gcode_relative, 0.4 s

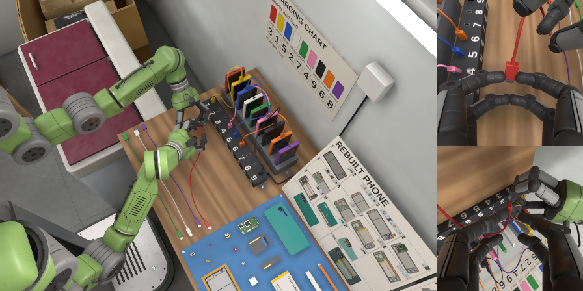R 536 53 166, 64 44 -63, 0 82 58, 24, tips 18 -20 146, 18 20 147, -18 20 147, -18 -20 146. L 563 105 91, 0 -62 -78, -100 0 0, 11, tips 18 14 130, 18 -14 131, -18 -6 130, -18 6 130. Base. Camera 366 -433 1172, 19 37 -91, 87 -49 -2

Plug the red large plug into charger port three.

T1 G91 G1 X0.1 Y-0.4 Z-0.2 A0.0 B0.0 C0.0 S23.8
T2 G91 G1 X-0.3 Y-0.7 Z-0.2 A0.0 B0.0 C0.0 S0.0
T2 M100 (thumb) 0.0 1.0 1.0
T2 M100 (index) 0.0 -1.0 1.0
T2 M100 (middle) 0.0 -2.0 1.0
T2 M100 (ring) 0.0 2.0 1.0
